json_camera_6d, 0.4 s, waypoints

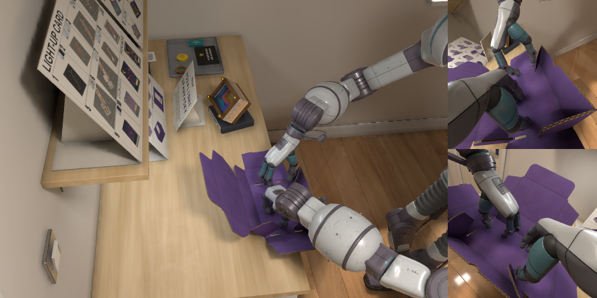R 196 108 1601, 10 80 59, -92 30 -25, 49, tips 20 24 153, 30 93 155, 6 93 154. L 176 222 1532, 0 71 71, 36 66 -66, 44, tips 21 -26 153, 30 -90 155, 5 -91 154. Base. Camera 2063, 1 -71 -71
{"right": {"position": [0.196, 0.108, 1.601], "rotation": [0.375, 0.518, -0.768, -0.921, 0.300, -0.248], "gripper": 0.049, "thumb": [0.020, 0.024, 0.153], "index": [0.030, 0.093, 0.155], "middle": [0.006, 0.093, 0.154]}, "left": {"position": [0.176, 0.222, 1.532], "rotation": [0.934, -0.251, 0.253, 0.356, 0.663, -0.659], "gripper": 0.044, "thumb": [0.021, -0.026, 0.153], "index": [0.030, -0.090, 0.155], "middle": [0.005, -0.091, 0.154]}, "base": [0.000, 0.000, 0.000]}

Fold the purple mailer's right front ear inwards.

{"right": {"position": [0.207, 0.120, 1.602], "rotation": [0.334, 0.535, -0.776, -0.936, 0.287, -0.205], "gripper": 0.049, "thumb": [0.022, 0.024, 0.154], "index": [0.030, 0.094, 0.155], "middle": [0.006, 0.093, 0.154]}, "left": {"position": [0.177, 0.226, 1.537], "rotation": [0.934, -0.251, 0.256, 0.358, 0.663, -0.657], "gripper": 0.044, "thumb": [0.022, -0.027, 0.153], "index": [0.030, -0.090, 0.154], "middle": [0.005, -0.090, 0.154]}, "base": [0.000, 0.000, 0.000]}
